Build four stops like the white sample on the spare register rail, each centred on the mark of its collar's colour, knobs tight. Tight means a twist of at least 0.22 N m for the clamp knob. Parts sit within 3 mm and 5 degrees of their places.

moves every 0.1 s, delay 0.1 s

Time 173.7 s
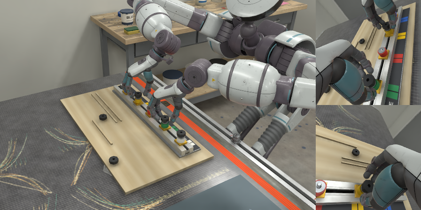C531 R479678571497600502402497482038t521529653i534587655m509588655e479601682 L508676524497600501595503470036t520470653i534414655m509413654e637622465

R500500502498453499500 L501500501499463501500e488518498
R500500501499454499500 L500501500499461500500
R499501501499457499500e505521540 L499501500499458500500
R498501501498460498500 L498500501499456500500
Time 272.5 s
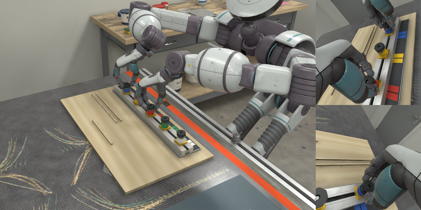C531 R465679594497600500402497517021t512535652i534576654m510578655e476629706 L493677548497600500592503460021t530464653i533424653m508422653e612614471

Lt485478493i499507498
R500499499501502499500
Rt521523493m500488495
Rt516523494m500490496 Lt489479493i499506498
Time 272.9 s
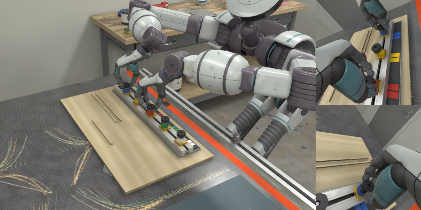C531 R465679595497600502403496523020t513536652i534577654m508576654e475627701 L493677548497600501589503455021t529464653i534424653m508422653e612617470

R500499497500498500500t510511498i499494498m500495498e501494501 L499500499501498500500t494490497i499503499m500503499
R500499497500494500500t499500500i500499500m499500500e504485505 L499499500501493500500t499500500i500501500m500501500
R500498498500492500500t500499500i500501500m500501500 L500499500500485500500t500501500i500499500m500499500
R500498498500492499500e503493508 L500500500500476500500e496499502
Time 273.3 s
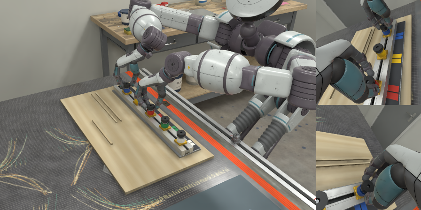C531 R465679595496600501402496517022t512534652i535577655m507577654e476624703 L493677548496600501592504462023t530466653i534424654m508422654e612616470

R500493499500494499500t502500500i500501500m500501500 L500500500500469500500t499500500i500499500m500499500
R501483499t502499500i500502500m500501500 L500501499500467500500t500501500i500499500m500499500
R501472503500496500500t503496500i500506500m500505499 L501501500499467500500t500505500i500495500m500495500
R500463510500490499500t505493501i499510500m501509500e510487521 L500501500499465499500
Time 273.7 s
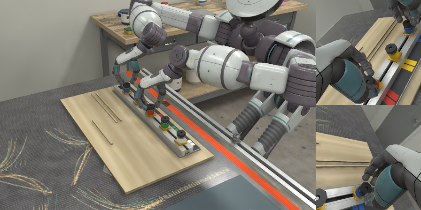C531 R465674594497600501401497510026t513532652i535579654m508579654e477621705 L493677548496600501600504505027t529467653i534421654m508420654e610614472

R498462519500483499500t506495501 L500500501499463499500t492496500i500501501m501503500
R498467528500475499500t505498501 L500500502498461499500t492495500i500502501m501504501e464481521
R498476534500469499500t503500500 L500500502498464499500t494495500i500503500
R497484538500466498500 L500500501498472500500t498499500i499501500m501500500e471485520
